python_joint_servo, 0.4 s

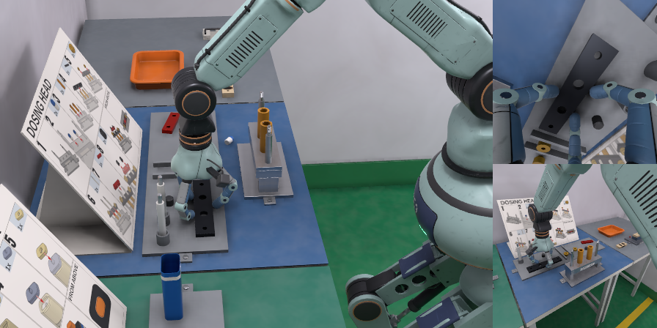R joints -8 34 93 -2 43 5, 509 72 5, 0 0 -100, 100 6 0, 51, tips 0 -35 137, 29 16 135, -28 16 135. Torso joints 202. Camera 457 1102 811, -3 -82 -56, -100 3 1
arm.servo_j([-0.133, 0.585, 1.621, -0.032, 0.757, 0.092])
arm.gripper.move(0.051)
arm.move_thumb(0.000, -0.035, 0.137)
arm.move_index(0.029, 0.016, 0.135)
arm.move_middle(-0.028, 0.016, 0.135)
torso.move(0.202)

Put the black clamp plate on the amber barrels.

arm.servo_j([-0.133, 0.591, 1.622, -0.033, 0.750, 0.092])
arm.gripper.move(0.046)
arm.move_thumb(0.000, -0.036, 0.137)
arm.move_index(0.028, 0.017, 0.134)
arm.move_middle(-0.021, 0.012, 0.133)
